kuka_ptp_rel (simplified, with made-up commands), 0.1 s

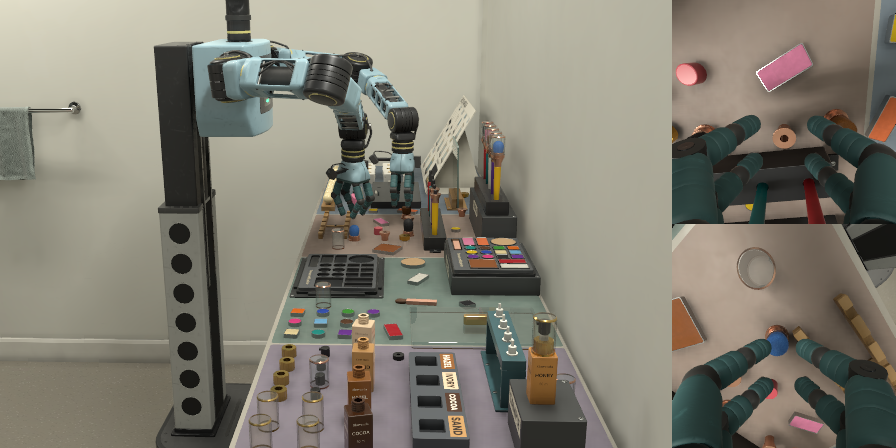R joints 96 36 -121 122 80 -61 -54, 346 -94 899, -2 6 -100, -78 63 5, 19, tips 19 -18 131, 19 18 131, -19 17 131, -19 -17 131. L joints 85 20 -108 86 87 -70 -30, 475 52 890, 0 0 -100, 12 99 0, 37, tips 19 26 131, 19 -27 131, -19 -27 131, -19 27 131. Torso joints 762. Base. Camera 450 -2092 1424, -7 96 -27, 100 7 -2

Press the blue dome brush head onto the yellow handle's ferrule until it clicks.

R: PTP_REL {A1 -0.15, A2 -0.52, A3 -0.23, A4 -0.09, A5 -0.81, A6 -0.17, A7 0.33}
L: GRIP(36.6)
